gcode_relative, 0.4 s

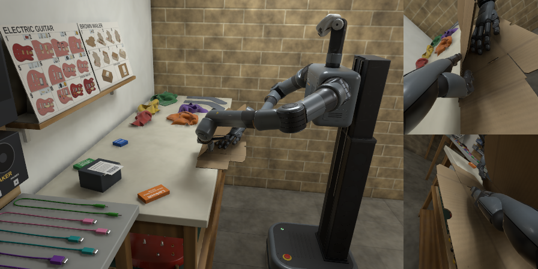R 479 -13 814, 14 23 -96, 59 76 26, 21, tips 58 103 74, 32 136 103, 6 146 108, -22 142 97. L 592 183 858, 2 -12 -99, -17 98 -12, 55, tips 35 -79 97, 34 -148 89, 6 -153 102, -22 -145 96. Base. Camera 455 1445 1465, 12 -92 -37, -99 -14 2

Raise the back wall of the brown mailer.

T1 G91 G1 X-18.3 Y4.5 Z3.3 A-1.0 B-0.6 C-12.9 S19.7
T1 M100 (index) 1.2 6.0 -6.3
T1 M100 (middle) 0.0 0.0 0.2
T1 M100 (ring) 0.3 2.5 -0.3
T2 G91 G1 X0.0 Y0.0 Z0.0 A0.0 B0.0 C0.0 S52.1
T2 M100 (thumb) -0.1 -1.5 -3.5
T2 M100 (index) -0.8 4.4 6.2
